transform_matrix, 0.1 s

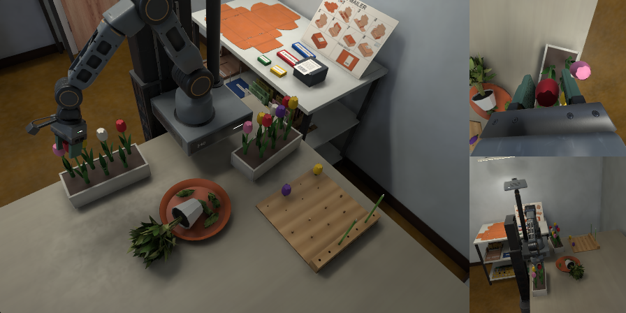R 67 -455 251, 12 -34 -93, -94 -34 0, 47. Base. Camera 895 -476 1058, -49 41 -77, 59 81 5
matrix: 0.317 -0.940 0.123 0.067 -0.875 -0.340 -0.344 -0.455 0.365 0.002 -0.931 0.251; gripper: 0.047
base: 0.000 0.000 0.000

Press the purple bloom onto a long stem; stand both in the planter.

matrix: 0.317 -0.940 0.123 0.067 -0.875 -0.340 -0.344 -0.455 0.365 0.002 -0.931 0.256
